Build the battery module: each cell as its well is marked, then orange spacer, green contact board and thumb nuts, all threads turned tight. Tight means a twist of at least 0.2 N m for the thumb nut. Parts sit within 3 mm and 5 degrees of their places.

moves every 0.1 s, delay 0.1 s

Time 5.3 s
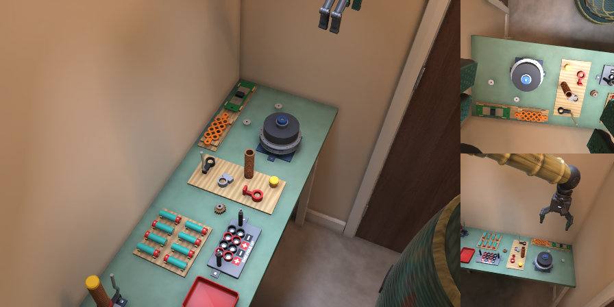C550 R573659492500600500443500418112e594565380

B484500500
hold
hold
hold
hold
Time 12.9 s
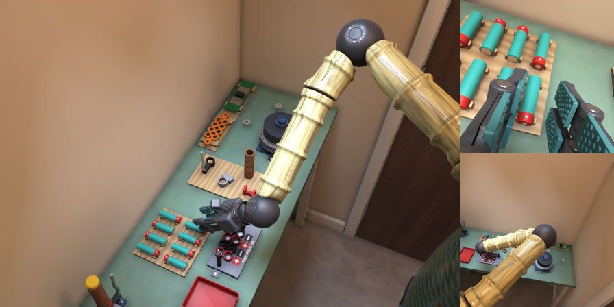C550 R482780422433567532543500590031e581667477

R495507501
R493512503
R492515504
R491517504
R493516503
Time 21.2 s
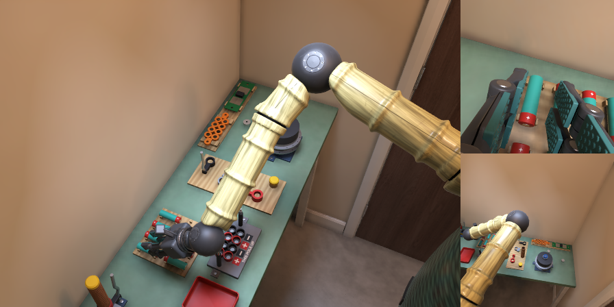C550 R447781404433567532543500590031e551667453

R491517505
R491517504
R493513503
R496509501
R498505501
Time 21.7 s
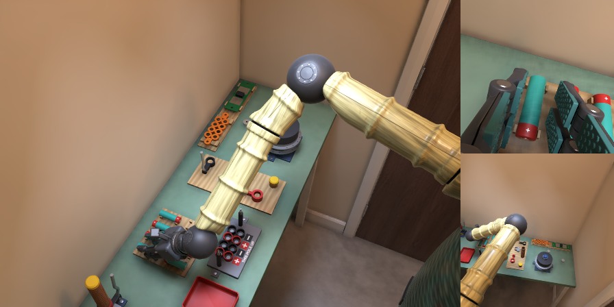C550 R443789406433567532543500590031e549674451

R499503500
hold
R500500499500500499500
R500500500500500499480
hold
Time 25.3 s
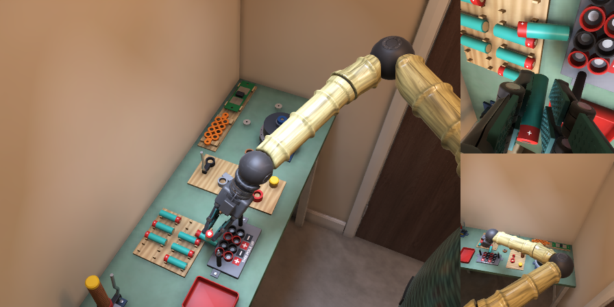C550 R490769408452584474577526442020e610689491

R505501499494505500500e512514502
R504501499494505500500e513519502
R505502499494505500500e518532502
R506501500494505500500e521546499
R506503500494505500500e522553496
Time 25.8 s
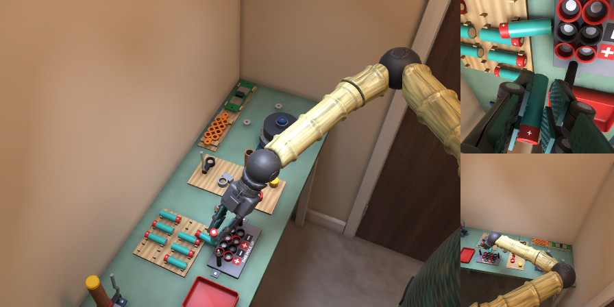C550 R494770408450581469571517432020e619699493

R504505500494505500500e520553493
R503506500494505500500e519553490
R504507500494506500500e519551488
R504508500494506500500e518549486
R504508500494505500500e517549483
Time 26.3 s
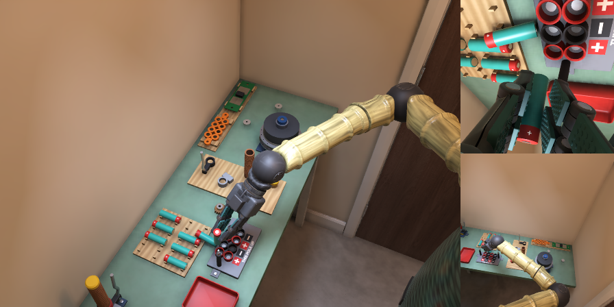C550 R496773408448578465564508423020e630728489

R503514500494505500500e517549480
R503519500494506500500e517545479
R502517499496504500500e512530485
R501512499
R500506499
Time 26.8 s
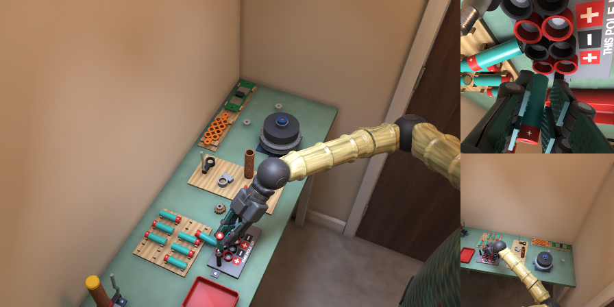C550 R498781408445574462557500418020e638751480

hold
hold
hold
R500501499
R500503499500501500500
R499504498
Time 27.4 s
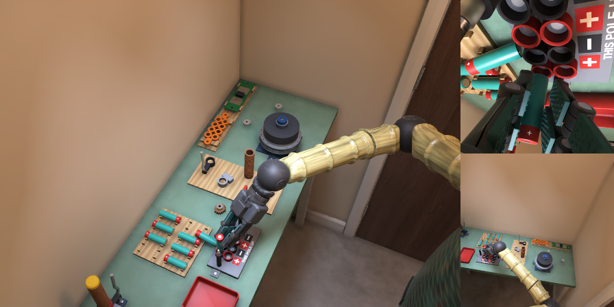C550 R498782408445575462557500418020e639752479

R499504498
R499505498
R500505499
R500505500
R500505500
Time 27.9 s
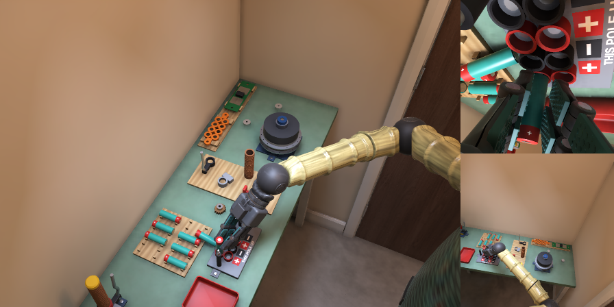C550 R498785408445574462557500417020e639753478

R500506500
R500506500
R500505500
R500504500
R500502500
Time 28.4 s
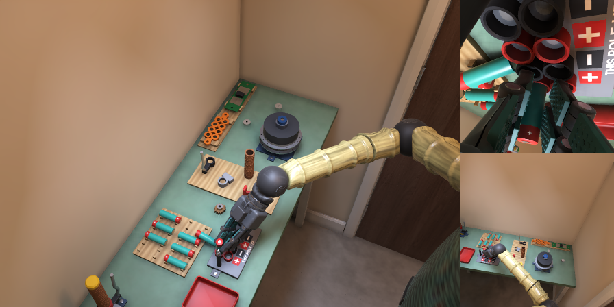C550 R497788408445574462557500418020e639754478

hold
hold
R500501500500500500510
R500499500500500500505
R501495499
R502490500501500500500
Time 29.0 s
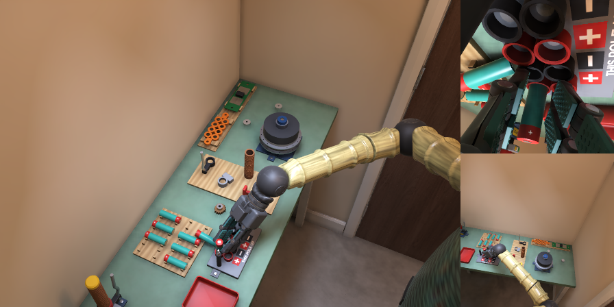C550 R498788408445574462557500418030e639754478

R502482501501499500500
R502476502501497500500e498491505
R501474503503493500500e494488506
R499475502505488500506e488484508
R495479502507483500500e482482508
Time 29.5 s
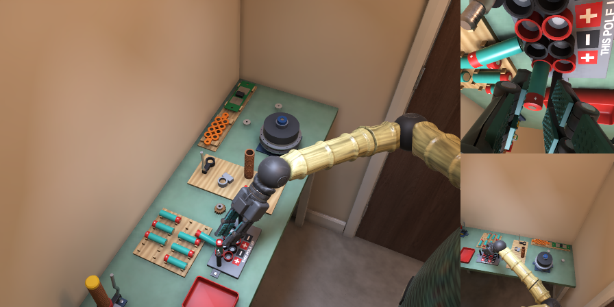C550 R499777409447575461561502421025e638749481

R492485502509480500500e477484506
R490491503510478501500e474487503
R488495503510477501500e472489501
R486500503510477500500e470489500
R485503503510477500500e469491498
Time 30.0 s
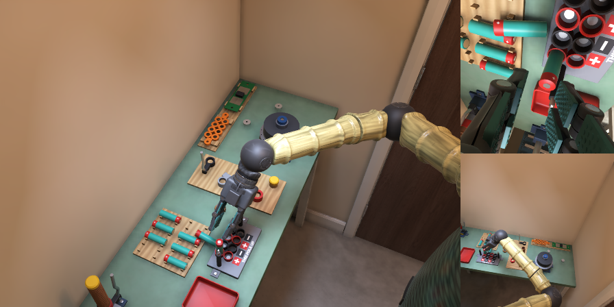C550 R494770410461581457586514451031e626741483

R485504504511478501500
R485504504511478501500
R484504505510477501500
R484505505510477500500e469491494
R485505504511478501500e470491493
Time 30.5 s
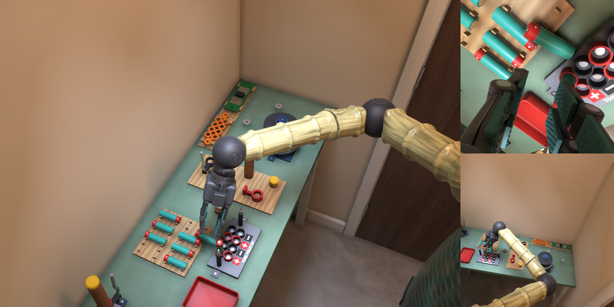C550 R485773413481590461598521500031e605735480

R485505504511478501500e471489493
R485504505511477501500e472488493
R484504504511477501500e472488492
R484504504510478501500e473488492
R484504505510478501500e474489491
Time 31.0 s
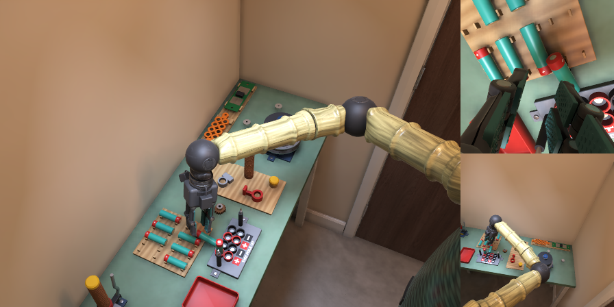C550 R477775415493596473589519542031e592730477

R485504505511477501500
R485505504511477501500
R485506504510478501500
R485506504510480501500
R488507504508483500500
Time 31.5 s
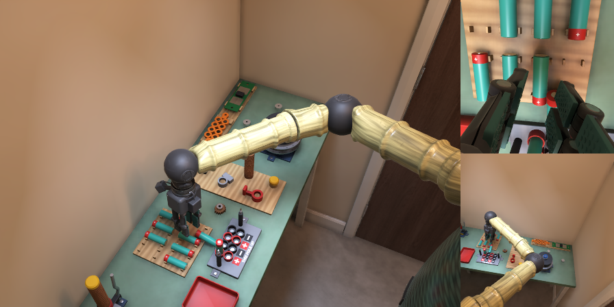C550 R469778418499599490562508578031e579723472

R491509502506487500500
R495508501504492501500
R498506501502497501500
R499504500
R500502499500500500500
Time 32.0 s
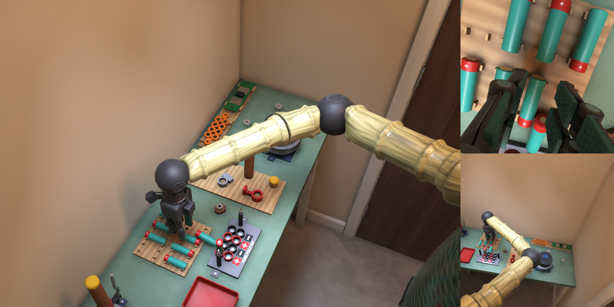C550 R464782419500600500544500590031e574720469

R500500500
hold
hold
hold
R500503499
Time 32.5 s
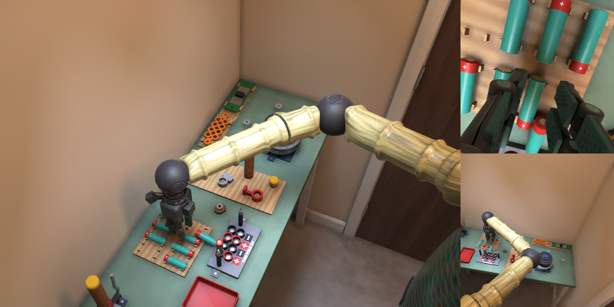C550 R464783419500600500544500590031e574720469

R500507499e501507498
R500511499
R500515499
R500517499
R500517499500499500500
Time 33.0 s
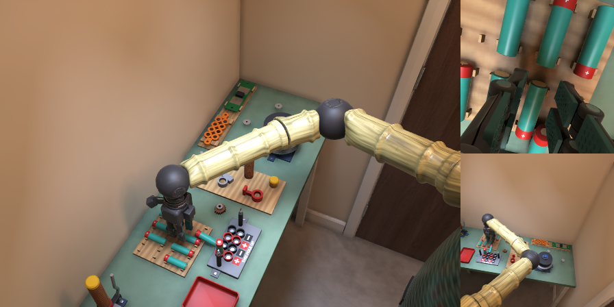C550 R464789419500600500544500590031e574723468

R500513500
R500508500
R500504500
R500503500
hold
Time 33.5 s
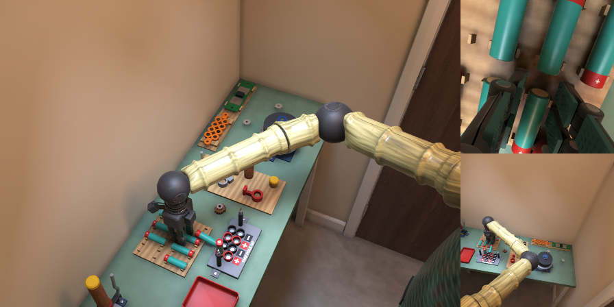C550 R464794419500600500543500590031e574726467

hold
R500500499500500500480
hold
hold
R500499500
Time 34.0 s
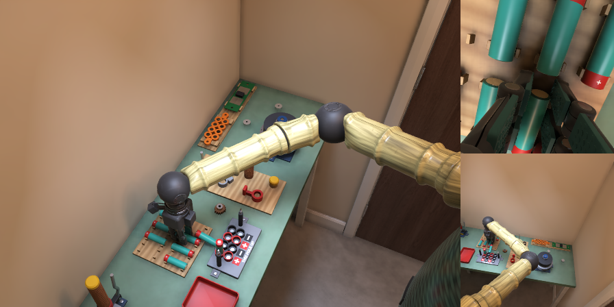C550 R464794419500600500543500590020e574726467

hold
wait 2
R500495499
R499488498
R499479496500500501500e499494502
R499472495500499502500e500493503
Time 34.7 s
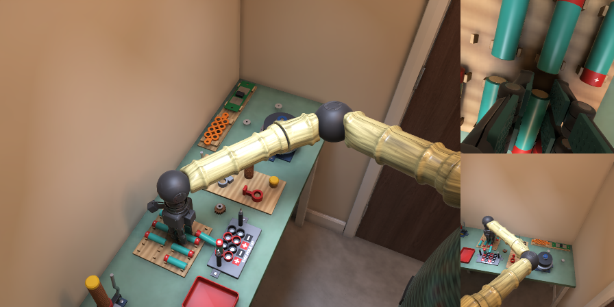C550 R464792419500600500543500590020e574725467

R502470494500498505500
R507471495501496509500
R512476496501494515500
R516480496500492520500
R519484497500491522500
